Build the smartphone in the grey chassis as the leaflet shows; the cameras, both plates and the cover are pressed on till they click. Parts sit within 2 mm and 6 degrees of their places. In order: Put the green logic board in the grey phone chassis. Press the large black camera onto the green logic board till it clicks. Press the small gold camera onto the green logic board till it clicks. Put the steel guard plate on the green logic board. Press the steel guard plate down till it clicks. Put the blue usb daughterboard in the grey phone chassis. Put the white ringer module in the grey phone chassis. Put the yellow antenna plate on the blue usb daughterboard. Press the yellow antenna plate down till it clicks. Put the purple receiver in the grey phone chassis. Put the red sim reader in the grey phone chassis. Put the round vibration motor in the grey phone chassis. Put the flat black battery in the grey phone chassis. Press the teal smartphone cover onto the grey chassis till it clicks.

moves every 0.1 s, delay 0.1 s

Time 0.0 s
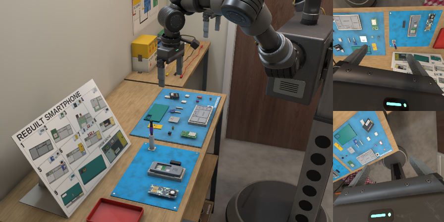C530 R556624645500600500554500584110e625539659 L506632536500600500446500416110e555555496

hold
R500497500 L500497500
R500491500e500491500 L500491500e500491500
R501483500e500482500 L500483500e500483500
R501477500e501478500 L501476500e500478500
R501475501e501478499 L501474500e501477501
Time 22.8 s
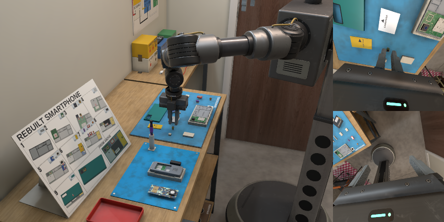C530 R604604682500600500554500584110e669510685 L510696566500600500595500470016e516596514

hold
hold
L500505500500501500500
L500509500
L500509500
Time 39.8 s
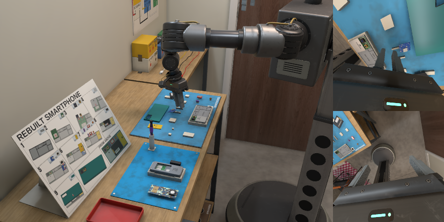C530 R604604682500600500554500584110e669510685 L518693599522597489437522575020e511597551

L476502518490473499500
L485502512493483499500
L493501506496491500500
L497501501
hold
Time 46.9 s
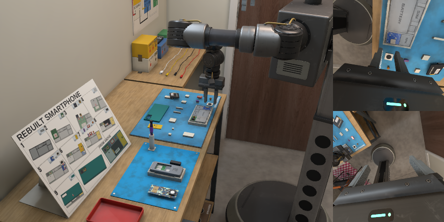C530 R604604682500600500554500584110e669510685 L555696612500600500407500538034e516602574

L500500501500508500500
L501499503500518500500
Re500499500 L501499505500528500500e502495506
Re499499500 L501500506500536500500e502495507
Re499499499 L501500507500541500500e502496507
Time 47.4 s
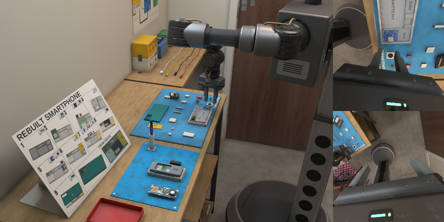C530 R604604682500600500554500584110e669510685 L555696614500600500420500560034e516601575

L500500507500543500500e502496508
L500500507500544500500
L501500507500544500500
L501500508500542500500
L501500507500538500500
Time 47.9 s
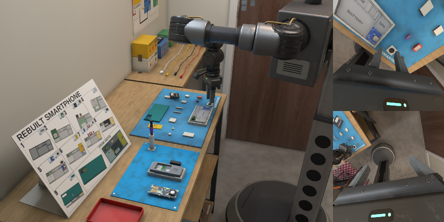C530 R604604683500600500554500584110e669510685 L555696617500600500488500599034e518599579

L501499505500532500500
L500499503500521500500e502496504
L500500502501511500500
hold
L500500500500501500500
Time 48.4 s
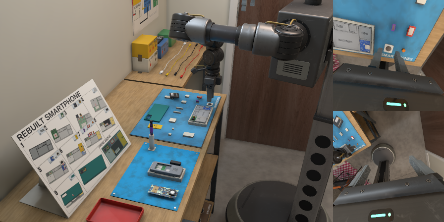C530 R604604683500600500554500584110e669511684 L556696620500600500537500593034e519598582

hold
hold
L500506500
L501512499
L501513499
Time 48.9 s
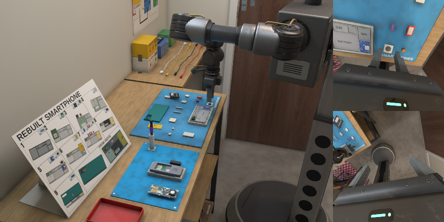C530 R604604683500600500554500584110e669511684 L556697620500600500538500593034e519599582

L500511500
L500508500
L500505500
hold
L500501500
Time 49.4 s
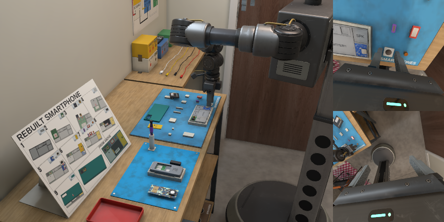C530 R604604683500600500554500584110e669511684 L556702620500600500538500593034e519603582

L500500500500500500489
hold
hold
hold
hold
L500495499500500500496
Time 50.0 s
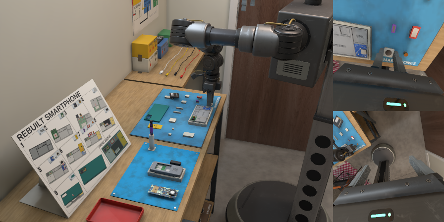C530 R604604683500600500554500584110e669511684 L556703620500600500538500593026e519603582

L500490499
L498485498
L494482494
L486485486500498500500e493484481
L479491479500497500500e489487470
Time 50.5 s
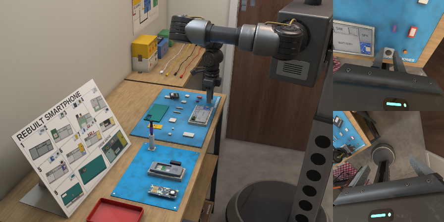C530 R604604683500600500554500584110e669511684 L555697619500600500538500593026e518599580

L475498476500497500500e489494466
L476504476500496500500
L483505483
L491503491
L497501497
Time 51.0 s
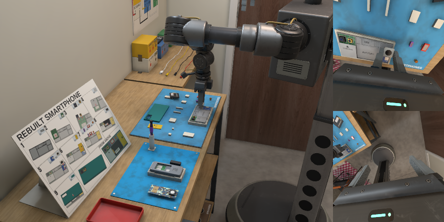C530 R604604682500600500554500584110e669510685 L543696608500600500532500595026e513596564

hold
L500500500500499500500
hold
L500501500
L500503500
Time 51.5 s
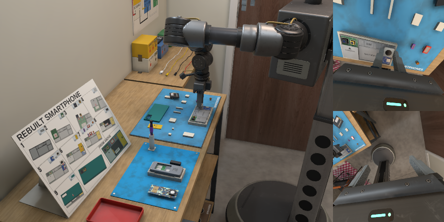C530 R604604683500600500554500584110e669510685 L542696607500600500531500595026e513596563

L500505501
L500505501
L500504500
L500503500
L500502500
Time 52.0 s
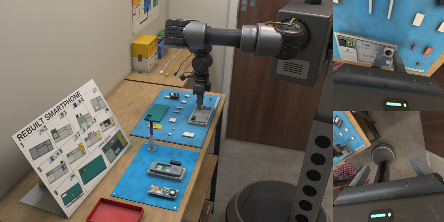C530 R604604683500600500554500584110e669510685 L542698607500600500531500595026e513598563

hold
hold
L500500500500500500510
L500500499500500500504
hold
L500500500
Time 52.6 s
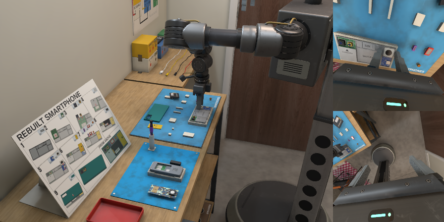C530 R604604683500600500554500584110e669510685 L542699607500600500531500595036e513599563

hold
hold
hold
L500497500
L500494500
L497491498
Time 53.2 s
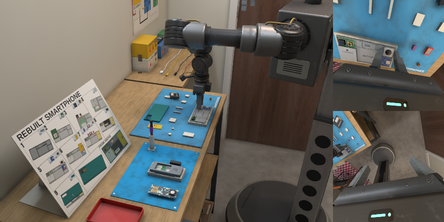C530 R604604683500600500554500584110e669510685 L542698607500600500532500595030e513598563

L493490495500500500509
L484491488500499500500
L475493481
L466496476500498500500
L461499473500498500500e498495461
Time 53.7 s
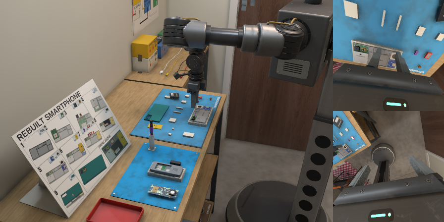C530 R604604683500600500554500584110e669510685 L534693601500600500530500595039e512594555

L460500471500498500500e500494463
L460500471500498500500
L460500472500498500500
L459500472500498500500
L459501471500498500500
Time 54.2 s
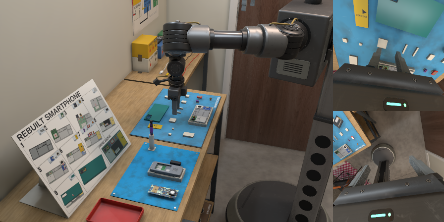C530 R604604683500600500554500584110e669510685 L511694586500600500527499596039e511593535

L461503472500498501500
L465504475499498501500
L471505479499498500500e501499493
L482505487
L491503494
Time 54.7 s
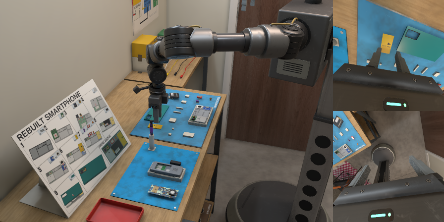C530 R604604682500600500554500584110e669509685 L492695573501600500523500597039e513593526

L496502498500500501500
hold
hold
hold
L501506500
L501512500
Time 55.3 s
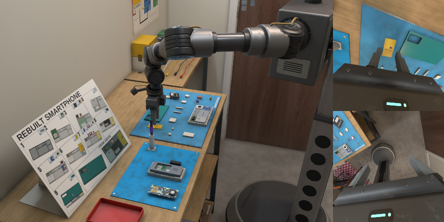C530 R604604682500600500554500584110e668509685 L491696572500600500523500597039e513594525

L500514500
L500511501
L500508500
L500505500
hold
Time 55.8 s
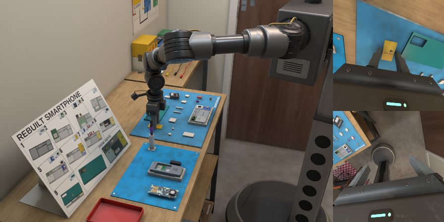C530 R604604682500600500554500584110e668509685 L491702572500600500523500597039e512597526

hold
L500500500500499500489
hold
L500500500500500500500
hold
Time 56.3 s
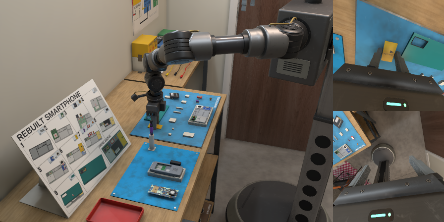C530 R604604682500600500554500584110e668509685 L491703572500600500522500597031e512598527

L500499500
L500495500500500500496
L501490500
L504484502
L508481505
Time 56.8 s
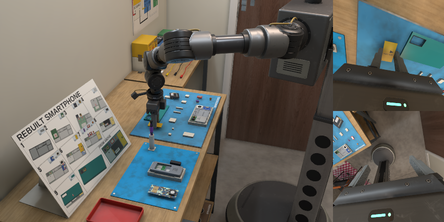C530 R604604682500600500554500584110e668509685 L491700572500600500523500597032e513597526

L518483511500501500500
L528487517500502500500
L537493523
L541498526500502499500e497497520
L544500527500502499500
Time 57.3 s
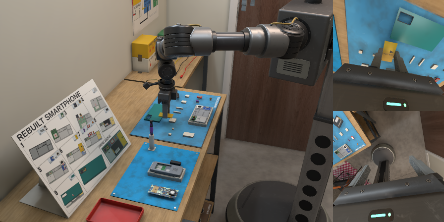C530 R604604682500600500554500584110e668509685 L505693580500600500525500597032e512593527

L544500527500502500500
L545500527500502500500
L545500527500502499500
L544501527500502499500
L543502528500503500500e502503546
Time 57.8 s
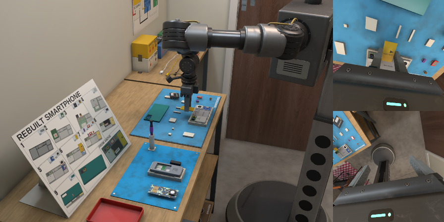C530 R604604682500600500554500584110e669510685 L530693595500600500528500596032e511594543

L538504524e504503544
L533505520500501499500
L521504512500501499500
L510503506
L504502502
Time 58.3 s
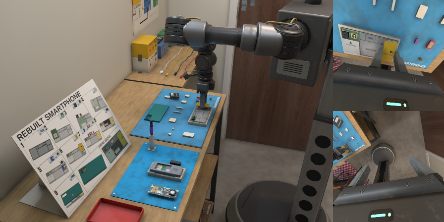C530 R604604683500600500554500584110e669510685 L546695605500600500531500595032e513596563

hold
hold
hold
L500503500
L500505499
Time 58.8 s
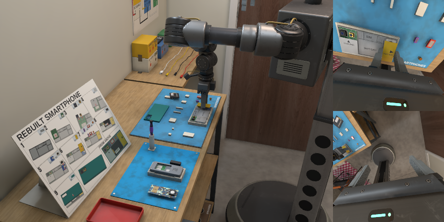C530 R604604683500600500554500584110e669510685 L547696605500600500531500595032e513597564

L500505499
L500504500
L500504500
hold
L500501500
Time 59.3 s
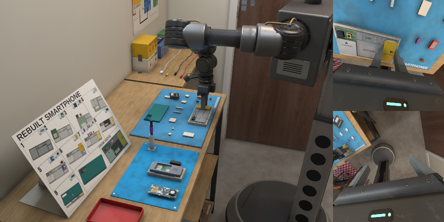C530 R604604683500600500554500584110e669510685 L547698605500600500531500595032e513599565

hold
hold
L500501500500500500510
L500501500500500500504
hold
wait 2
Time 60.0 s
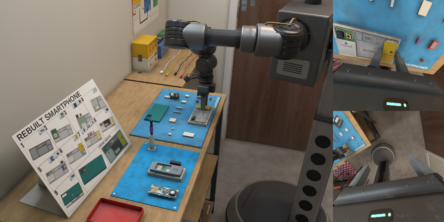C530 R604604683500600500554500584110e669510685 L547699605500600500531500595036e513599564

hold
L500498500
L500496500
L500496500
L499497500
L499498500
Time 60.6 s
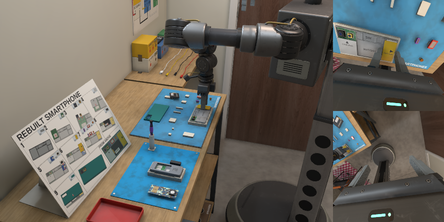C530 R604604683500600500554500584110e669510685 L547697605500600500531500595036e513598564

hold
L500499500500500500477
hold
hold
hold
hold
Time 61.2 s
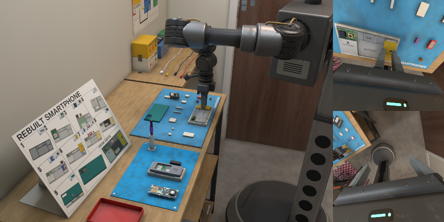C530 R604604683500600500554500584110e669510685 L547697605500600500531500595013e513598564

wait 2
L500502500
L500503500
L501503500
L500502500
L500502500
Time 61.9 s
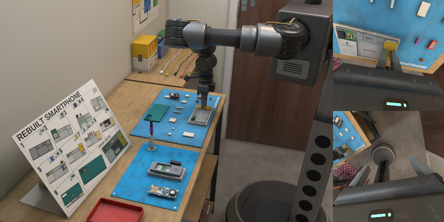C530 R604604682500600500554500584110e669510685 L547698605500600500531500595013e513598564

hold
hold
L500504500
L500507500
L500509500
L500511500500500499500
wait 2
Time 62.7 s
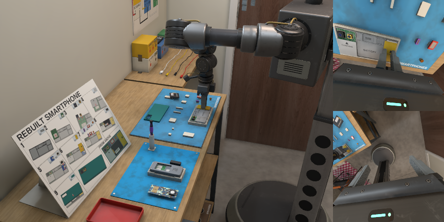C530 R604604682500600500554500584110e669510685 L547698605500600500531500595013e513599564

hold
L501507500
L501503500500500500500
L501500500
L501498500
hold
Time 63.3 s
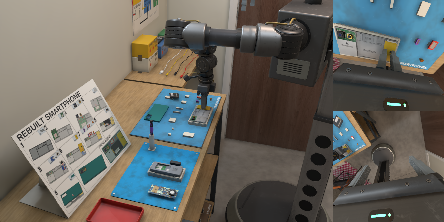C530 R604604683500600500554500584110e669510685 L547698605500600500531500595013e513599564

L500498500
hold
hold
L500498500
L500496500500501500500
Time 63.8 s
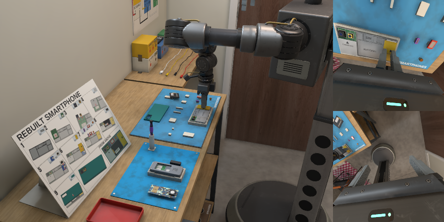C530 R604604683500600500554500584110e669510685 L547697605500600500531500595013e513598564

L500493501500503500500
L500492503500507500511
L498494508500517500500e502489508
L497496513500528500500e504491513
L496497518500536500500
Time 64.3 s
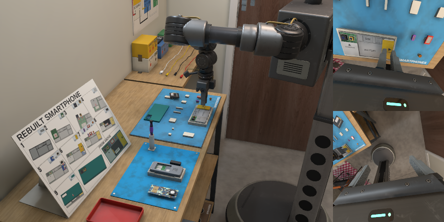C530 R604604682500600500554500584110e669510685 L546694607500600500544500590014e514595565

L496499520500541500500
L496499521500544500500
L496500520500544500500
L495501520501543500500e507495518
L495503520501543500500
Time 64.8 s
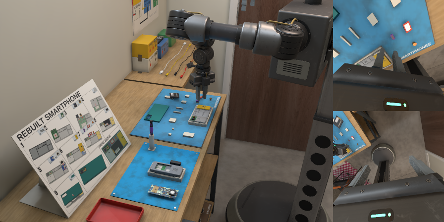C530 R604604683500600500554500584110e669510684 L544693617500600500594500535024e516593574

L496504518500538500500
L497505515500532500500
L498505510501521500500
L499504504500511500500
hold
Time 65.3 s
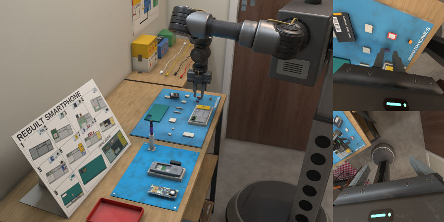C530 R604604683500600500554500584110e669510685 L542696626500600500596500472024e519592581

L500500500500501500500
hold
hold
L500505500
L500509500
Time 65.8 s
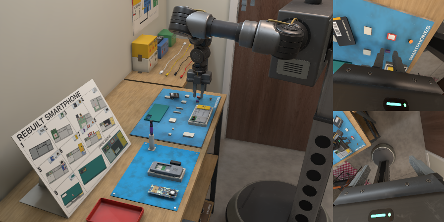C530 R604604683500600500554500584110e669510685 L542696627500600500595500468024e519592582

L500509500
L500508500
L500506500
L500503500
hold
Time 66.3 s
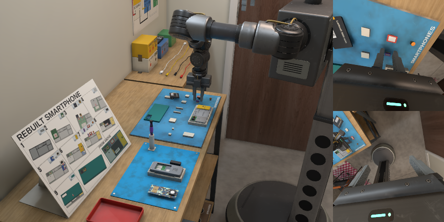C530 R604604683500600500554500584110e669510685 L542701627500600500595500468024e519595582

hold
L500500500500500500489
hold
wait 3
L500496500500500500496
L500492499
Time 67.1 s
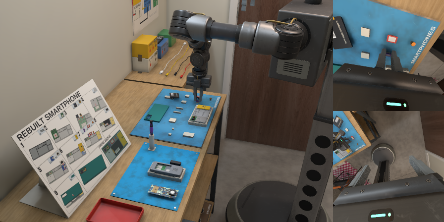C530 R604604683500600500554500584110e669510685 L542701627500600500595500468015e519596583

L499488497
L499486493
L497487482
L495490471
L494495462500500500500e490491467
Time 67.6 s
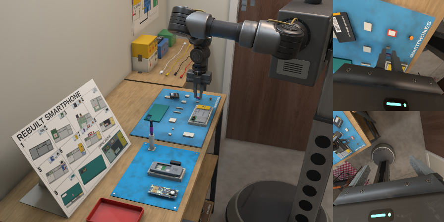C530 R604604683500600500554500584110e669510685 L541695623500600500595500468015e518591578

L492499456e490494462
L492502455e491499459
L493503457
L494504461e494512458
L495505467e495514460
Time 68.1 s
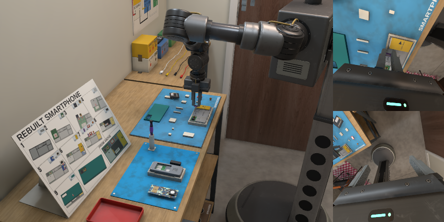C530 R604604682500600500554500584110e669510685 L537694600500600500595500468015e512589557

L496506477
L498504489
L500502497
hold
L500500500
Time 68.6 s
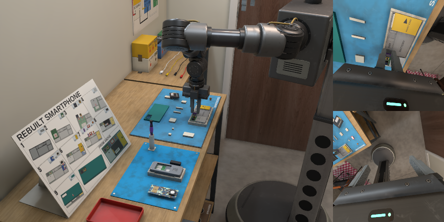C530 R604604682500600500554500584110e669510685 L535696590500600500595500468015e511593545

hold
hold
hold
L500502500
L499504500
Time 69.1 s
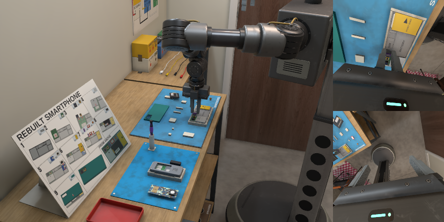C530 R604604682500600500554500584110e669510685 L535696590500600500595500468015e511593545

L499505500
L500504500
L501503500
L501502500
hold
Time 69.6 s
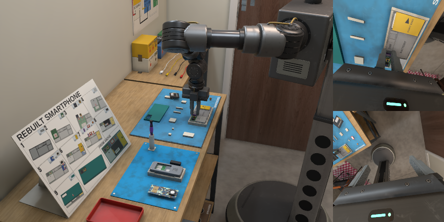C530 R604604682500600500554500584110e669510685 L535698590500600500595500468015e511595545

L500500500
hold
hold
L500500500500500500510
L500500500500500500504
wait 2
